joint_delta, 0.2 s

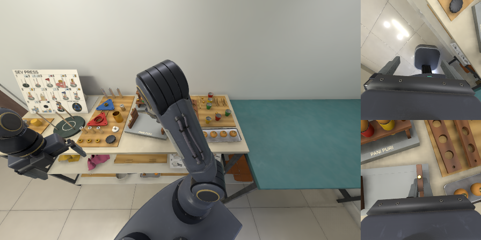R joints -37 38 -51 113 -30 23 75, 479 -315 82, 27 -38 -89, -80 -60 1, 11. L joints -22 16 -2 96 -19 77 26, 420 149 249, 0 0 -100, 0 -100 0, 110. Torso joints 538. Base. Head -41 50. Camera 31 -50 687, 48 -42 -77, -66 -75 0

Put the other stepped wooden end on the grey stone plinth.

R510513503505503478504489 B500500500
